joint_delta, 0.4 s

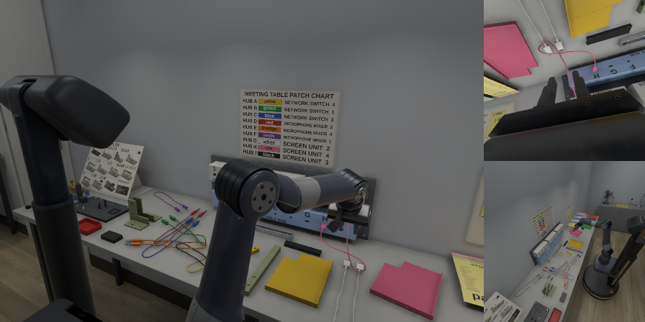R joints 26 24 74 17 54 -33, 582 -198 176, 54 0 -84, 0 100 0, 34. Torso joints 337. Base. Camera -268 -271 640, 85 45 -29, 46 -89 -1

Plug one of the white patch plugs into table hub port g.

R510525606536381433500 B500500500
